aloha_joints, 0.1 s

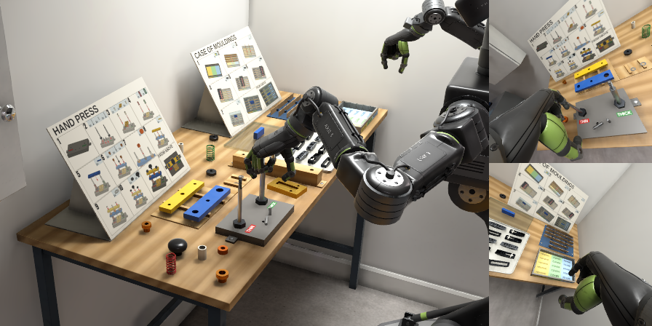R joints 118 98 -86 129 79 -93 48, 343 -419 232, 0 1 -100, 94 -34 0, 27, tips 15 18 125, 15 76 126, 7 44 74, -10 40 66, -21 39 60. L joints 64 76 -50 126 60 -89 63, 434 345 152, 0 0 -100, -94 -33 0, 38, tips 15 -10 117, 15 -82 116, 7 -44 74, -10 -40 66, -21 -39 59. Torso joints 342. Base. Camera -90 1571 828, 39 -81 -43, -90 -44 2
[1.110, 1.328, -0.878, 2.201, 1.039, -1.555, 1.106, 0.40, 0.015, -0.010, 0.117, 0.015, -0.082, 0.116, 0.007, -0.044, 0.074, -0.010, -0.040, 0.066, -0.021, -0.039, 0.059, 2.059, 1.707, -1.498, 2.260, 1.381, -1.626, 0.845, 0.28, 0.015, 0.018, 0.125, 0.015, 0.076, 0.126, 0.007, 0.044, 0.074, -0.010, 0.040, 0.066, -0.021, 0.039, 0.060, 0.342, 0.000, 0.000, 0.000]

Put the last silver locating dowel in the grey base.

[1.043, 1.338, -0.910, 2.207, 0.980, -1.479, 1.124, 0.25, 0.016, -0.022, 0.106, 0.016, -0.072, 0.107, 0.007, -0.044, 0.074, -0.010, -0.040, 0.066, -0.021, -0.039, 0.059, 2.059, 1.707, -1.498, 2.260, 1.381, -1.626, 0.845, 0.28, 0.016, 0.018, 0.125, 0.015, 0.076, 0.126, 0.006, 0.044, 0.074, -0.010, 0.040, 0.065, -0.021, 0.039, 0.059, 0.342, 0.000, 0.000, 0.000]
